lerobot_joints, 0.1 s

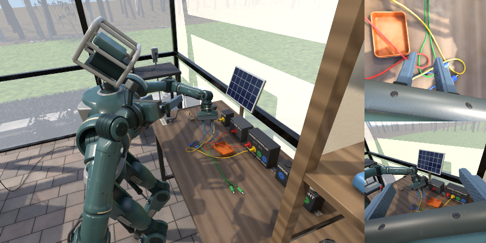R joints 15 68 49 139 -54 60 -5, 273 -206 1283, 52 85 -7, 84 -50 18, 110. L joints 62 55 -68 103 -79 67 -42, 451 156 890, 1 -58 -81, -99 -12 8, 31. Torso joints 364. Base. Camera 355 -821 1575, -4 85 -52, 100 1 -6
{"right_j1.pos": 15.1, "right_j2.pos": 67.6, "right_j3.pos": 48.7, "right_j4.pos": 139.5, "right_j5.pos": -54.2, "right_j6.pos": 60.2, "right_j7.pos": -4.9, "right_grip.pos": 100, "left_j1.pos": 61.7, "left_j2.pos": 55.3, "left_j3.pos": -68.0, "left_j4.pos": 103.3, "left_j5.pos": -79.4, "left_j6.pos": 67.2, "left_j7.pos": -41.7, "left_grip.pos": 28, "t1.pos": 364.0, "forward.pos": 0.0, "left.pos": 0.0, "turn_left.pos": 0.0}

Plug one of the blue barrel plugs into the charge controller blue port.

{"right_j1.pos": 15.1, "right_j2.pos": 67.6, "right_j3.pos": 48.6, "right_j4.pos": 139.5, "right_j5.pos": -54.2, "right_j6.pos": 60.2, "right_j7.pos": -5.0, "right_grip.pos": 100, "left_j1.pos": 61.1, "left_j2.pos": 55.6, "left_j3.pos": -67.7, "left_j4.pos": 102.5, "left_j5.pos": -76.4, "left_j6.pos": 71.4, "left_j7.pos": -52.5, "left_grip.pos": 28, "t1.pos": 364.0, "forward.pos": 0.0, "left.pos": 0.0, "turn_left.pos": 0.0}
